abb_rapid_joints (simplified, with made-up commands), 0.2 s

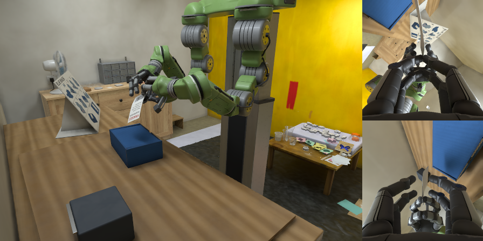R joints -25 -28 61 104 41 -95 -131, 497 55 233, 66 53 -53, -67 10 -73, 26, tips 19 -21 146, 18 21 147, -18 21 147, -18 -21 147. L joints 22 -23 68 73 131 -129 -155, 476 95 258, 22 -96 -18, 68 1 73, 0, tips 18 5 146, 18 -5 146, -18 -5 146, -18 4 147. Torso joints 716. Base. Camera 784 884 442, -46 -82 -34, -87 50 -2
T_ROB_R: MoveAbsJ [-25.2,-28.4,60.6,104.3,40.6,-95.0,-130.9], v10, fine, tool0;
T_ROB_R: g_MoveTo 25.7;
T_ROB_R: Set_thumb [18.5,-20.9,146.4];
T_ROB_R: Set_index [18.4,20.7,146.6];
T_ROB_R: Set_middle [-18.4,20.6,146.5];
T_ROB_R: Set_ring [-18.4,-20.5,146.6];
T_ROB_L: MoveAbsJ [22.0,-22.6,67.8,72.7,131.5,-129.4,-155.1], v10, fine, tool0;
T_ROB_L: g_MoveTo 0.0;
T_ROB_L: Set_thumb [18.4,5.2,145.7];
T_ROB_L: Set_index [18.4,-5.0,145.6];
T_ROB_L: Set_middle [-18.4,-5.1,146.1];
T_ROB_L: Set_ring [-18.4,4.5,146.5];
Set_torso [715.9];
Set_base [0.0,0.0,0.0];

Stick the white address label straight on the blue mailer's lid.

T_ROB_R: MoveAbsJ [-25.3,-28.0,60.1,103.9,40.3,-94.3,-131.2], v20, fine, tool0;
T_ROB_R: g_MoveTo 25.5;
T_ROB_R: Set_index [18.4,20.4,146.7];
T_ROB_R: Set_middle [-18.4,20.5,146.6];
T_ROB_R: Set_ring [-18.4,-20.4,146.7];
T_ROB_L: Set_thumb [18.4,-15.0,133.9];
T_ROB_L: Set_index [18.4,24.3,127.0];
T_ROB_L: Set_middle [-18.4,25.0,125.8];
T_ROB_L: Set_ring [-18.4,-27.2,125.2];
